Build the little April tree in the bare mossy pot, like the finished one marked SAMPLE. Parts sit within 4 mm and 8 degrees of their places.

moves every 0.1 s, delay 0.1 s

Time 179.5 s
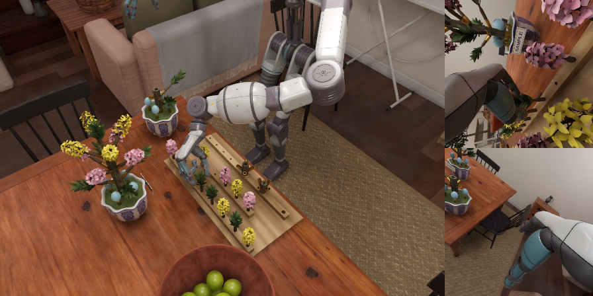C548 R399683636500600500425500433119t521486652i530630654m506630655e470659751 L472740429542570443580501560024t521473653i522413654m509445584e577661465

hold
L501500500
hold
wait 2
L500488500
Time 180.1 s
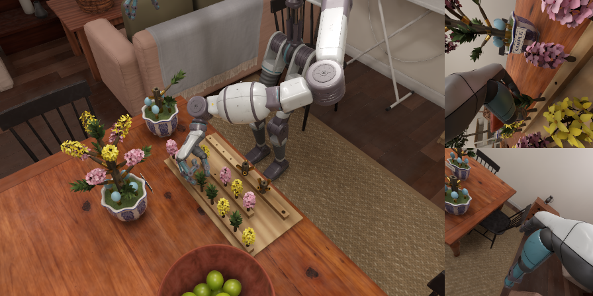C548 R399683636500600500425500433119t521486652i530630654m506630655e470659751 L472740429542570443580501560023t521473653i522413654m509445583e577661465

L499474501
L496461504500503498500e502479493
L493458511500507495500e498476493
L485457520499510492500e491477496
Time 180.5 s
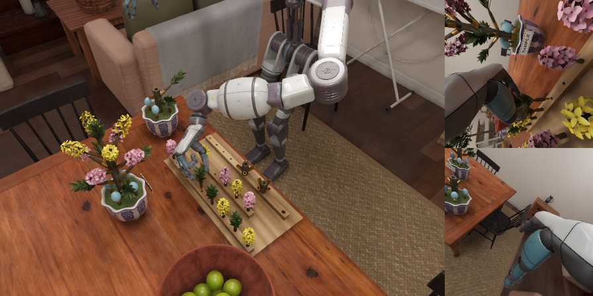C548 R399683635500600500425500433119t521486652i530630654m506630655e470659751 L471729430542569441582499558023t521473653i522413654m509445583e579653462

L479461529499511491500e482480499
L473465536499512490500e475482502
L471470539499513489500e471484504
L470473541498514489500e468484507
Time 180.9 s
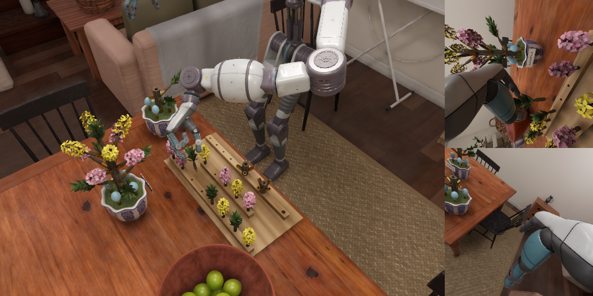C548 R399683636500600500425500433119t521486652i530630654m506630655e470659751 L462712443540563433590489543023t521473653i522413654m509445583e569645462

L470477543498515489500e467485508
L471480544498515488500e466486510
L471483544499515488500t501496500i500503500e465488512
L470483543499515489500e466487514
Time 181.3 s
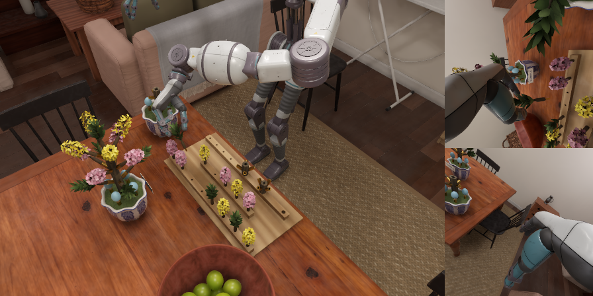C548 R399683636500600500425500433119t521486652i530630654m506630655e470659751 L449703460534554423594473523023t521473653i522413654m509445583e555640466

L470486543499515489500e466487515
L472489544498516488500e465488517
L472490544498516488500t501495499i500505499e466489518
L472490543499515489500e467489519
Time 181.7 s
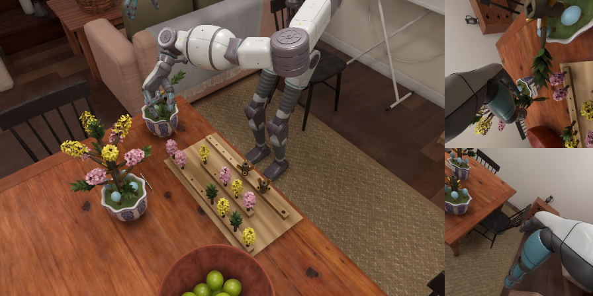C548 R399683636500600500425500433119t521486652i530630654m506630655e470659751 L435697478524547415591458502022t522472653i522413655m509445583e540634473

L473491544499515489500e467489521
L474493545499516488500e467490523
L473493545498516488500e468490525
L473495546498516489500e467492527
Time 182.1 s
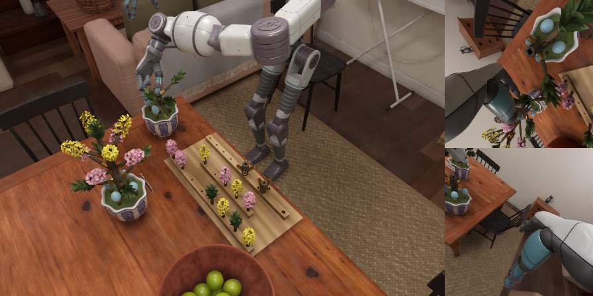C548 R399683636500600500425500433119t521486652i530630654m506630655e470659751 L423693497511542410580442483022t522472653i522413654m509445583e526630483

L473496548499515489500e468493529
L474497549499515489500e468494531
L474498550499515489500e469495533
L476502551499515489500e470498534
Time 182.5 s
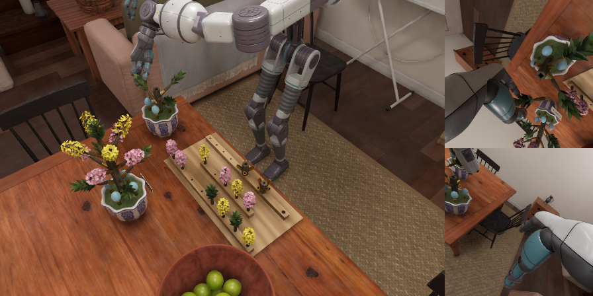C548 R399683636500600500425500433119t521486652i530630654m506630655e470659751 L410691517498539408564430468022t522472653i522414654m509445583e512627496

L479503551499514490500e472503535
L483507552499513491500e478521533
L489513550499512492500e483538531
L500518539499510494500e492539521
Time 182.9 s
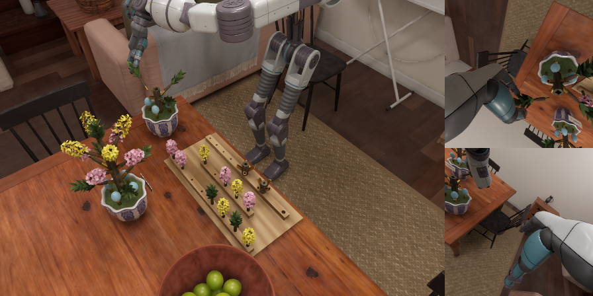C548 R399683636500600500425500433119t521486652i530630654m506630655e470659751 L401693539485539409545421458022t522471653i522414654m509445583e502635510

L508517525499507496500e500534510
L511512512499504497500e503523502
L510510505500502498500
L504503501
